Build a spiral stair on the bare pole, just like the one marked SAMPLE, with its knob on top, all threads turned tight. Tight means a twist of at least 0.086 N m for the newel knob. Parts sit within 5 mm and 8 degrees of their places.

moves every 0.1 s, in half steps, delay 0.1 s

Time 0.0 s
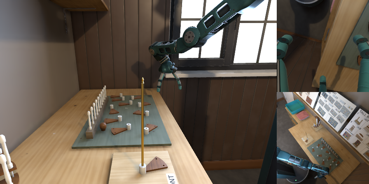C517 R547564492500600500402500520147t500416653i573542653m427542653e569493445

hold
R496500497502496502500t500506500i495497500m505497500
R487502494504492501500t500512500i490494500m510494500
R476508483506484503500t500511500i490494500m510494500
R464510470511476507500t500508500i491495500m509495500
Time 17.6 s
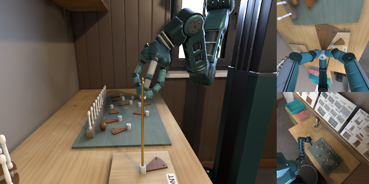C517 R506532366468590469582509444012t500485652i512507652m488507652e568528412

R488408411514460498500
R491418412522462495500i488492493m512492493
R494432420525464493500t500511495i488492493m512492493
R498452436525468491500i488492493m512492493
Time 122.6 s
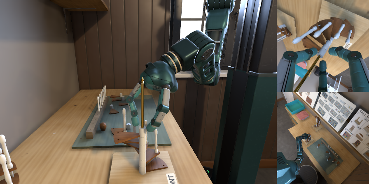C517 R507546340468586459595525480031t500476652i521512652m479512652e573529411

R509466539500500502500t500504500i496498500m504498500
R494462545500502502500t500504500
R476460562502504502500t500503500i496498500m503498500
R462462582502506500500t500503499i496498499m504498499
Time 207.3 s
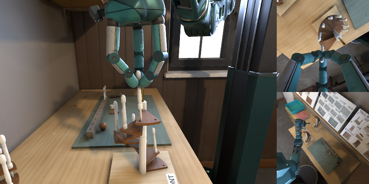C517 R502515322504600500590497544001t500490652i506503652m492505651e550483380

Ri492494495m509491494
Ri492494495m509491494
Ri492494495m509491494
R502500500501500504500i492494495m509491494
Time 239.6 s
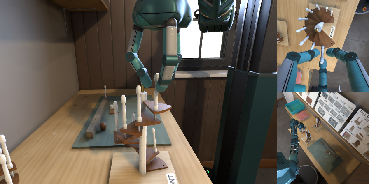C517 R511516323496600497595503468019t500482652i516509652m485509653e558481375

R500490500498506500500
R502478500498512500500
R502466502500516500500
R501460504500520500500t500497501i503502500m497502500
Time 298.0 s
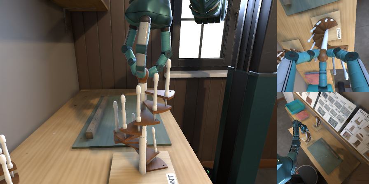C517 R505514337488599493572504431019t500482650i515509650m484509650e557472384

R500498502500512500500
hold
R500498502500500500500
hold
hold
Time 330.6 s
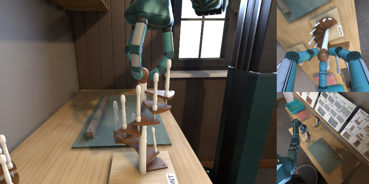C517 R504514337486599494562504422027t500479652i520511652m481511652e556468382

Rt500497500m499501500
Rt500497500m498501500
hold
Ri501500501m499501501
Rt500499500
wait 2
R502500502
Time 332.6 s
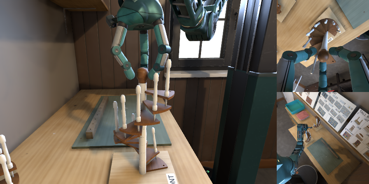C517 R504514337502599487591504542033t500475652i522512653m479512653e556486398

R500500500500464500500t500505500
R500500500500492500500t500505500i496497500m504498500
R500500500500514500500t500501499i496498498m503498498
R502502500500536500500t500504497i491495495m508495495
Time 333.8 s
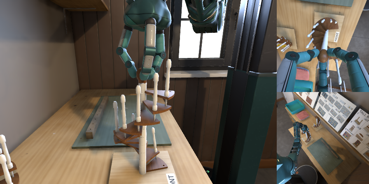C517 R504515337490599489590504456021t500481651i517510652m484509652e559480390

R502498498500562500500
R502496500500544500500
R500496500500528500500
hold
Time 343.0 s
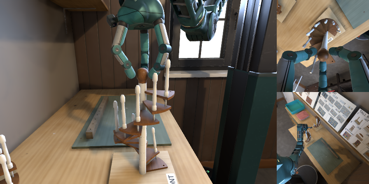C517 R504514337502599487591504542032t500475652i521512652m479512652e557486398

R498502500500464500500
R500500500500490500500t500504500i496498500m504498500
R502500500500514498500t500504501i501500500m499500500
R502500502500536498500t500500499i497499499m502499499
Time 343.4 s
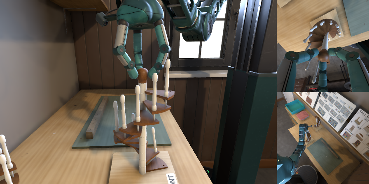C517 R504514337504599487581504559025t500480652i519511653m482511653e554486400

R502500500500552500500t500504498i492495496m508495496
R502500500500568500500t500508495i486492493m514492493
R502500500500580500500t500510496i486492493m514492493
R502500500500590502500
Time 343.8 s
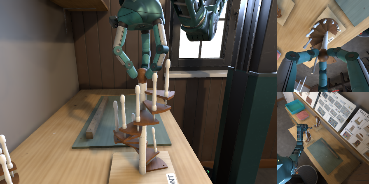C517 R504514337500599486596504528022t500481651i517510652m483510652e557486397

R502498500500592502500t500509496
R502498498500590500500
R502498498500586500500
R502498498500574500500
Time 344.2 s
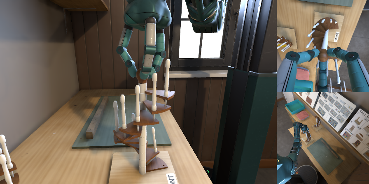C517 R504514337490599489590504456021t500482651i517510652m484509652e559480390

R502498498500560500500
R502498500500544500500
R500498500500528500500
Rt500507497i490494495m511493495
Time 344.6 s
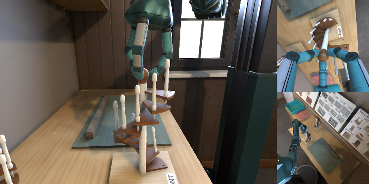C517 R504514337486599494565504424021t500482651i517510652m484509652e557470383

R500498500500504500500t500505498i492495497m508495496
Rm508494496
Ri492495496
Rt500504498i494496497m506496497
R500500500500498500500t500502499i498499499m502499499
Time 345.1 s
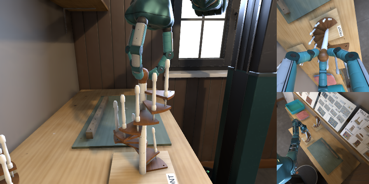C517 R504514337486599495562504422022t500481652i517510652m483510652e556468382

R500500500500496500500t500499500i501500500m499500500
R500500500500488500500t500499500i501501500m499501500
R500500500500476500500t500498500i501501500m499501500
R500500502500454500500t500498500i502501500m498501500
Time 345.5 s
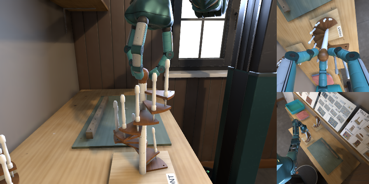C517 R504514337487599494567504426025t500479652i519511652m482510652e557469383

R498500502500432500500t500498500i502501500m498501500
R498502502502412500500
R498500502500400500500t500498500i501501500m498501500
R498500502500396500500
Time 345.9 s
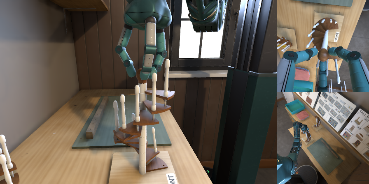C517 R504514336492599489596504472030t500477652i521512652m480511652e559479389

R498500502500398500500i501501500m498501500
R498500500500406500500
R498500500500420500500t500501500i498499500m502499500
R498500500500442500500t500504500i496498500m504498500
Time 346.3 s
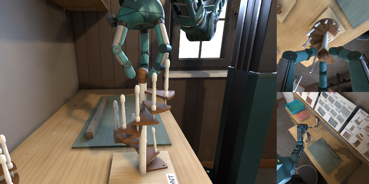C517 R504514337502599487591504542033t500476652i522512652m478512652e557486398

R498500500498464500500
R500500500498490500500t500504500i496498500m504498500
R502500502500514498500t500504501i499500500m504498500
R502500502500536498500t500501500i497498499m502499499
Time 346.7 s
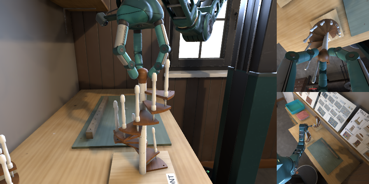C517 R504514337504599487580505560025t500480652i519511653m482511652e554487400

R502502500500552500500t500504497i492496496m506496496
R502502500500568500500t500508496i488493494m511494494
R502500500500580500500t500509496i487492494m512493494
R502500500500588500500t500510496i487492493m513493494
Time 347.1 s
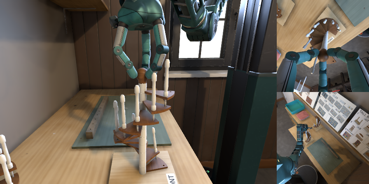C517 R504514337499599486598504520021t500481651i517510652m483510651e557486397

R502498500500592500500
R502498500500590500500
R502498498502584502500
R502498498502574500500
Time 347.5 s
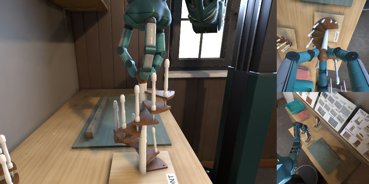C517 R504514337490599489589504456021t500481652i517510652m484509652e559480390

R502498500500562500500
R500498500500544500500
R500498500500526500500
R500498500500512500500t500507496i490493495m510494495
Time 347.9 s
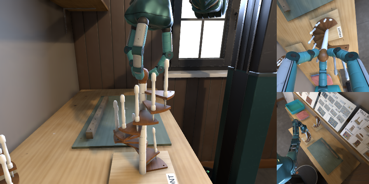C517 R504514337487599494566504425021t500481652i517510652m484509652e557470383

Rt500506497i492495496m508495496
Ri492495496m508495496
Ri492495496m507495496
Rt500505498i494496497m506496497
Rt500502499i498499499m502499499
R500498500498498500500t500499500i501500500m499500500
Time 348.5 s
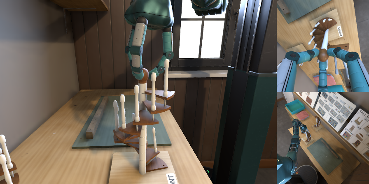C517 R504514337487599495562504422022t500481651i517510652m483510652e556468382

R500498502500488500500t500499500
R500500502500476500500t500498500i501501500m499501500
R500502502500454500500t500498500i502501500m498501500
R500502502500432500500t500498500m498501500
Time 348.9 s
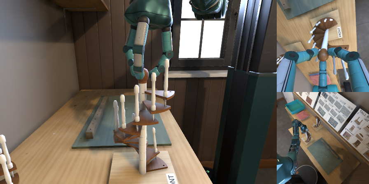C517 R504514337488599493572504431026t500479652i519511652m482511652e557471384

R498500502500412500500m498501500
R498500502500400500500t500498500i501501500m498501500
R498500502500396500500
R498500502500396500500i501501500m498501500
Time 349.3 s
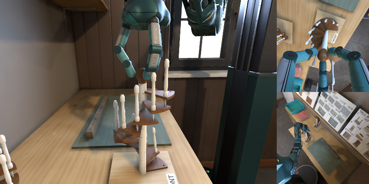C517 R505514337495599487599504490030t500476652i521512652m480512652e559482392

R496500501500406500500t500499500
R496500501500420500500t500501500i498499500m502499500
R498500500500442500500t500503500i496498500m503498500
R500500500498466500500
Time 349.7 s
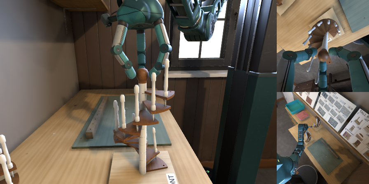C517 R504514337503599487585504553031t500476652i520512652m479512652e555486399

R500500500498492500500t500503500i496498500m503498500
R502500502500514500500t500503501i499499500m503498501
R502500502500534500500t500503501i501500500m499500500
R502502500500552500500t500500499i497498499m502499499
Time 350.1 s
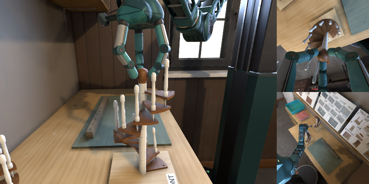C517 R504514337503599487584504554025t500480653i518510653m482511653e555487400

R502502500500568500500t500505497i491495496m508495496
R502500500500580500500t500509495i485492493m514492493
R502498500500588500500t500511496i485491492m514492493
R502498498500592500500t500510496
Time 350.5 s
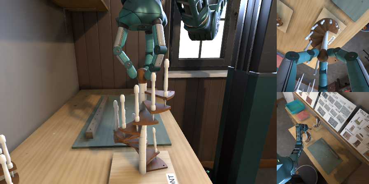C517 R504514337497599486600504504021t500481651i516509652m483510652e558486396

R502498498500590500500
R502498498500586500500
R500498498500574500500
R500498498500562502500
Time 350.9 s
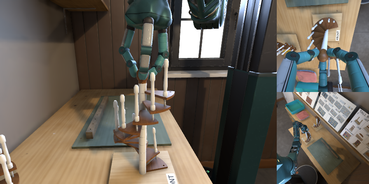C517 R505514337489599491582504443021t500481652i516509652m483510652e558477388

R500498500500544500500
R500498500500526500500
R500498500500512500500t500508496i488493494m511493494
R500498500500504500500t500506497i490494495m509495495
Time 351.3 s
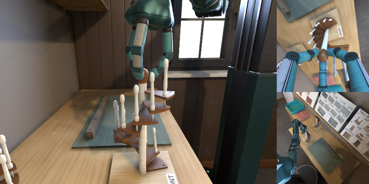C517 R505514337486599494564504423021t500481652i516509652m483510652e557469383

hold
hold
Rt500503499i495497498m505497498
R498498500500496500500t500501500i499500500m501500500
R498498500500488500500t500499500i501500500m499500500
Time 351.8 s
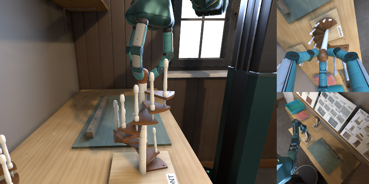C517 R505514337486599495562504422022t500481652i516509652m483510652e557468382

R498498500500476500500t500498500i501501500m499501500
R500500502500454500500i501501499m498501499
R500502502500432500500t500497500i501501499m497501500
R498502502500412500500
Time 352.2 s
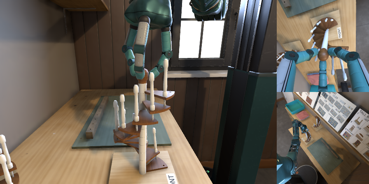C517 R504514337487599493572504431026t500478652i519511653m482511652e558473385

R498500502500400500500t500499500i502501500
R498500502500396500500t500499500i502501500
R498500502500396500500m499501500
R496500501500406500500
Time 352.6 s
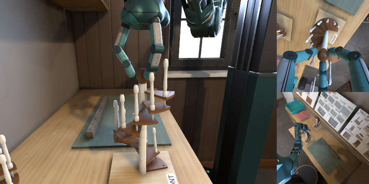C517 R504514337496599487600504500031t500476652i521512652m480512652e558484394

R498500500500420500500t500502500i498499500m502499500
R498500500500442500500t500504500i497498500m503498500
R500500500500464500500
R500500500500490500500t500504500i497498500m504498500
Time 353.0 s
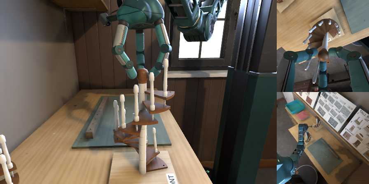C517 R504514337504599487583504556028t500478652i520511652m480511652e555487399

R502500502500514500500t500504500i496498500
R502500502500536500500t500501500i498499499m502499499
R502502500498554500500t500504497i493496496m507496496
R502502500498568500500t500509495i488493493m512493493
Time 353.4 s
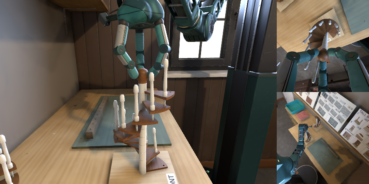C517 R504514337503599487586504550024t500480653i518510653m482510652e555487399

R502500500500580500500t500510495i487492493m513492493
R502500500500588500500
R502498500500590500500
R502498500500590500500
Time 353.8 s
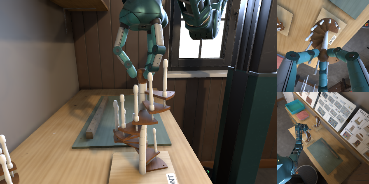C517 R504514337495599486600504495021t500482651i517510651m483510651e559484394

R502498498500586500500i488493494
R502498500500574500500
R502498500500560500500
R500498500500544500500
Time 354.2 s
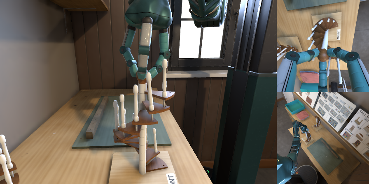C517 R504514337488599492579504438021t500482651i517510651m483510651e558475386

R500498500500528500500
R500498500500514500500
hold
hold
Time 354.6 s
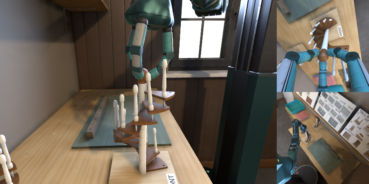C517 R504514337486599495562505422021t500482651i517510651m483510651e556468382

R500498500500498500500t500507497i491494496m509494496
R500498500500496500500t500502499i497498499m503498499
R500498500500488500500t500499500i501500500m499500500
R500498502500476500500t500499500
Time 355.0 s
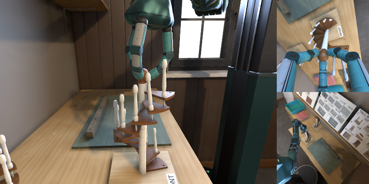C517 R504514337487599495563504422022t500481651i517510651m483510652e556468382

R500500502500454500500t500498500i501501500m498501500
R498502502500432500500i501501500
R498502502500412500500
R498500502500400500500
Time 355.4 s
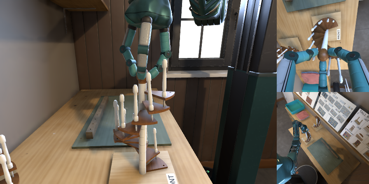C517 R504514337488599492580504440026t500479652i519511652m481511652e558476387

R498500502500396500500t500499500i501500500m499501500
R498500502500396500500t500498500i501501500
R498500500500406500500i502501500m498501500
R498500500500420500500t500501501i499499501m501499501
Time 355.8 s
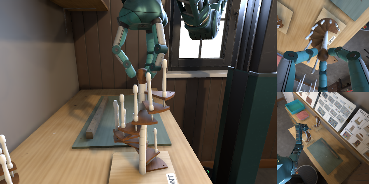C517 R504514337497599487599504510028t500478651i520511652m480511652e558486396

R498500500500442500500t500503501i497498501m503498501
R498500500500464500500
R500500500498490500500t500505500i496497500m504498500
R500500500498514500500t500503499i495497498m505497498
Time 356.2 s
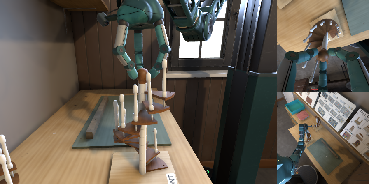C517 R504514337504599488580504560025t500479652i519511653m482511653e554486400

R502500502500536498500t500506497i490494495m510494495
R502502502500552498500t500510495i485492492m515491492
R502500500500568500500t500510495i486492492m515492492
R502500500500580502500
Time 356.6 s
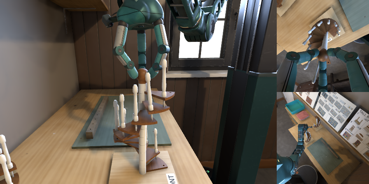C517 R504514337502599486591504541021t500481652i517510652m483510652e556487399

R502500500500588500500
R502498500500592500500
R502500500500590500500
R502498498500586500500
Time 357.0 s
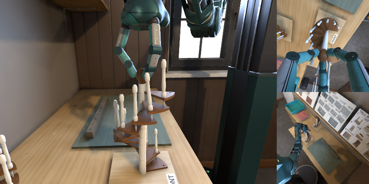C517 R504514337494599487599504487021t500482652i516509652m483510652e559482392

R502498498500574500500
R502498500500560500500
R500498500500544500500
R500498500500528500500
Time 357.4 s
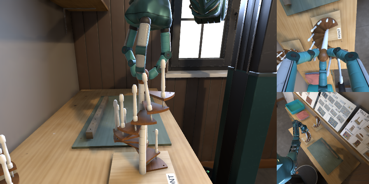C517 R504514337487599493572504430021t500482651i516509652m483510652e557472384

R500498500500514500500t500507497i489493495m511493494
Rt500508496i488493494m512492493
Rt500509495i487492493m514491492
Rm514491492
